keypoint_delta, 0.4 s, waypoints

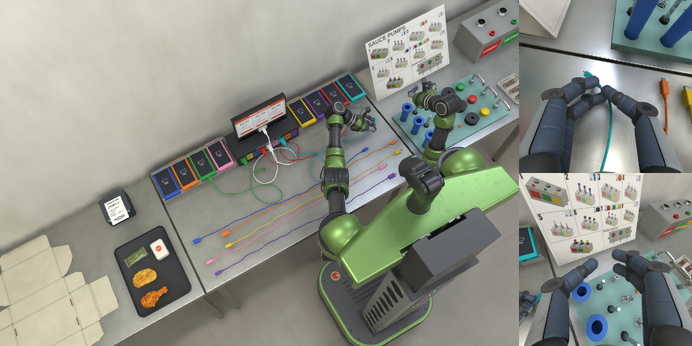R 522 1609 1137, 13 53 84, 96 -27 3, 20, tips 0 -19 145, 12 17 146, -12 18 146. L 345 1815 1094, 65 68 33, 52 -7 -85, 0, tips 0 2 142, 12 -17 146, -12 -5 143. Base. Camera 2608, -9 90 43, 100 10 0

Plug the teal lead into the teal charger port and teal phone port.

R500500500504499500495501500t500499500i500499500m500500500 L495515487520465521516475515t500493497i500500499m500507496 B500500500
